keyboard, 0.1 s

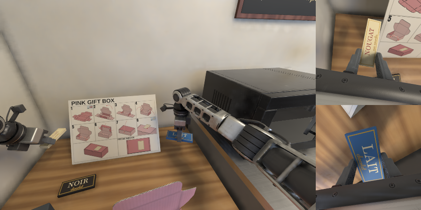R 107 415 492, 3 100 0, 22 0 98, 56. L -437 356 384, 0 80 61, 100 0 0, 32. Base. Camera 522, 0 45 89, 100 0 0

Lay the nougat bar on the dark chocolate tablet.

R> a3 r9 s1 e1 x3 L> d9 f10 s8 e7 x2
